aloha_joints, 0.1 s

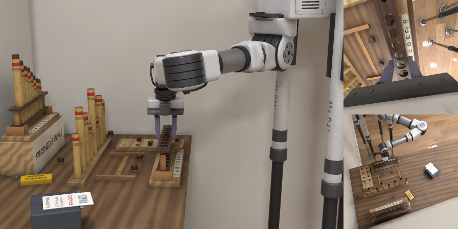R joints -35 89 100 138 98 84 6, 503 -179 860, 0 -1 -100, -94 33 0, 38. Torso joints 656. Base. Camera 898 1299 1308, -26 -93 -24, -96 27 -1
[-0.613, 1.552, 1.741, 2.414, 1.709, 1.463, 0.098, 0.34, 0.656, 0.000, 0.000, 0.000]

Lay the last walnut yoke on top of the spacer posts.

[-0.611, 1.545, 1.760, 2.409, 1.728, 1.455, 0.099, 0.29, 0.656, 0.000, 0.000, 0.000]
